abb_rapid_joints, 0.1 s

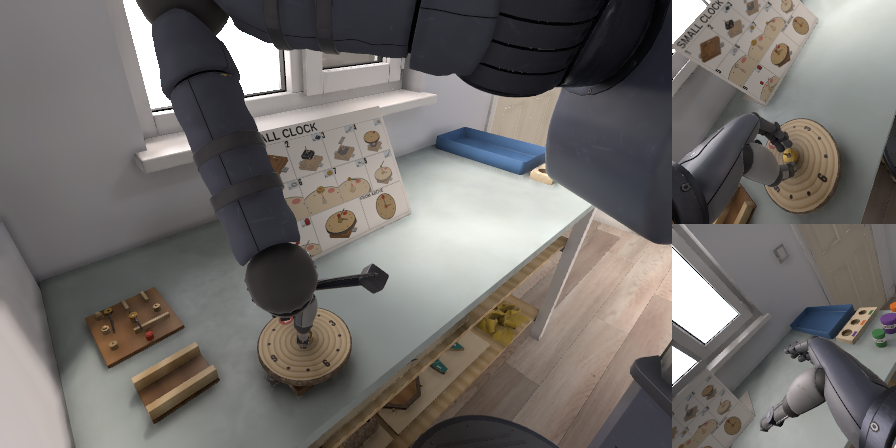R joints -25 32 16 133 66 -38 53, 435 -222 261, 36 88 -30, 92 -39 -3, 96, tips 15 -12 123, 21 106 124, 4 106 125, -13 107 122, -28 104 102. L joints 109 66 134 126 -69 -72 160, 123 435 63, 0 0 -100, -100 5 0, 22, tips 15 -28 125, 24 -65 126, 7 -65 125, -10 -40 66, -22 -39 60. Torso joints 743. Base. Camera -274 444 497, 84 -13 -52, -15 -99 0
T_ROB_R: MoveAbsJ [-24.9,32.2,16.0,132.8,66.1,-37.9,53.1], vmax, fine, tool0;
T_ROB_R: g_MoveTo 96.0;
T_ROB_R: Set_thumb [14.9,-12.0,123.1];
T_ROB_R: Set_index [21.1,105.6,124.2];
T_ROB_R: Set_middle [3.9,106.3,125.3];
T_ROB_R: Set_ring [-12.6,106.7,121.6];
T_ROB_R: Set_little [-28.1,104.4,102.2];
T_ROB_L: MoveAbsJ [108.6,66.4,134.4,126.2,-68.8,-72.3,159.6], vmax, fine, tool0;
T_ROB_L: g_MoveTo 21.6;
T_ROB_L: Set_thumb [14.8,-28.5,124.8];
T_ROB_L: Set_index [23.6,-64.9,125.7];
T_ROB_L: Set_middle [6.6,-65.4,125.3];
T_ROB_L: Set_ring [-10.2,-40.3,65.9];
T_ROB_L: Set_little [-21.7,-38.9,59.7];
Set_torso [742.5];
Set_base [0.0,0.0,0.0];

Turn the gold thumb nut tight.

T_ROB_R: MoveAbsJ [-24.8,32.2,16.0,132.7,66.0,-38.0,53.2], vmax, fine, tool0;
T_ROB_L: MoveAbsJ [112.6,72.1,135.5,131.3,-54.1,-74.5,161.8], vmax, fine, tool0;
T_ROB_L: g_MoveTo 16.8;
T_ROB_L: Set_thumb [15.0,-28.0,123.8];
T_ROB_L: Set_index [23.7,-58.8,125.8];
T_ROB_L: Set_middle [6.6,-60.3,125.3];
T_ROB_L: Set_ring [-10.3,-40.3,65.6];
T_ROB_L: Set_little [-21.4,-39.2,59.6];
